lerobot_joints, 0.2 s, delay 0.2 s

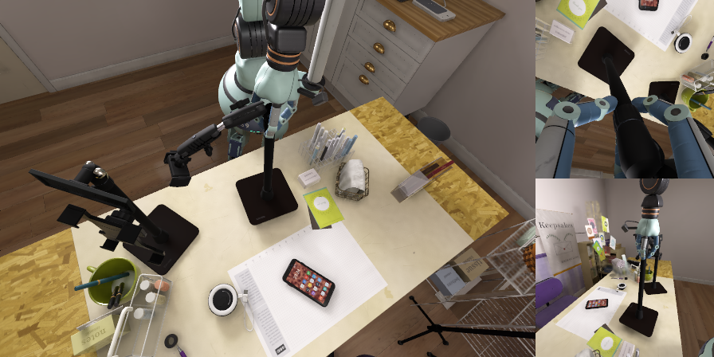R joints -27 -9 117 -11 58 77, 344 140 396, 17 -3 -98, 69 -71 15, 19, tips 0 -18 145, 13 10 146, -16 5 146. Torso joints 291. Camera 722 208 827, -50 -7 -87, -26 96 7
{"j1.pos": -27.4, "j2.pos": -8.5, "j3.pos": 117.1, "j4.pos": -11.1, "j5.pos": 57.8, "j6.pos": 77.4, "grip.pos": 13, "thumb_x.pos": 0.0, "thumb_y.pos": -18.5, "thumb_z.pos": 145.2, "index_x.pos": 13.4, "index_y.pos": 10.0, "index_z.pos": 146.0, "middle_x.pos": -15.7, "middle_y.pos": 5.4, "middle_z.pos": 146.0, "t1.pos": 291.0}

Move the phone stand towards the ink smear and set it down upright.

{"j1.pos": -25.7, "j2.pos": -10.0, "j3.pos": 121.2, "j4.pos": -11.5, "j5.pos": 54.7, "j6.pos": 76.4, "grip.pos": 15, "thumb_x.pos": 0.0, "thumb_y.pos": 9.5, "thumb_z.pos": 128.3, "index_x.pos": -20.1, "index_y.pos": -11.3, "index_z.pos": 115.8, "middle_x.pos": 19.3, "middle_y.pos": -11.5, "middle_z.pos": 116.6, "t1.pos": 291.4}
